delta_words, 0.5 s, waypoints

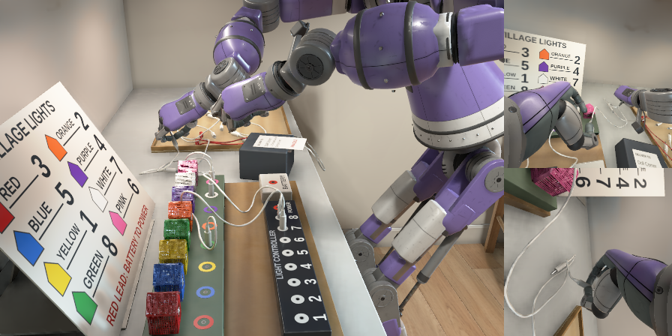R -200 393 1079, -36 74 56, -84 0 -54, 0, tips 18 36 106, 19 54 109, 7 45 63, -10 43 56. L -23 272 854, -7 72 69, 98 -7 17, 13, tips 17 -27 106, 17 -67 107, 7 -43 74, -10 -41 66. Base. Camera 465, -1 40 92, 100 1 0

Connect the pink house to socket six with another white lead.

R left 5 up 10 away 8 tipaway 0 open 1t503520487i504480485m500500501r500500501 L right 2 up 4 near 2 cw 2 tipleft 4 close 1t499500500i500500500m500499499r500500500 B500500500
